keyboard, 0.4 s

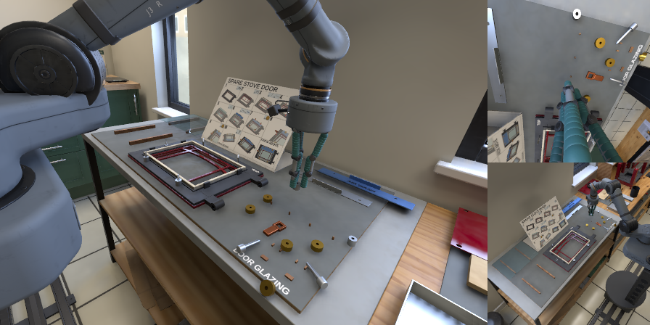R 153 281 510, 0 100 0, 15 0 -99, 16. Base. Camera 385, 3 43 90, 100 -7 0

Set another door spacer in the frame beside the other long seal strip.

> a48 w75 e18 x16
